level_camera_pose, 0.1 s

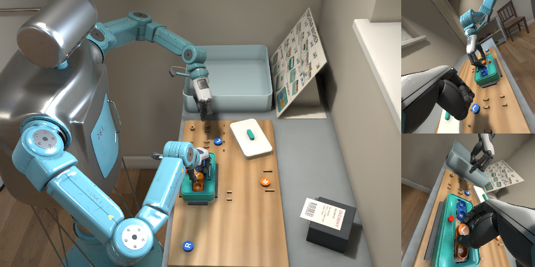R -57 985 870, 0 100 0, 53 0 85, 32, tips 15 23 125, 24 70 125, 6 70 125. L -39 937 1093, -1 97 -25, -38 22 90, 0, tips 21 -44 80, 17 -48 125, 6 -43 74. Base. Camera 1067, -3 68 73, 100 5 0
R486746467500600500553500585032t500500500i500500500m500500500 L490734523499597475462522590000t500500500i500500500m500500500 B500500500

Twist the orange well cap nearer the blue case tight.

Lt500501500
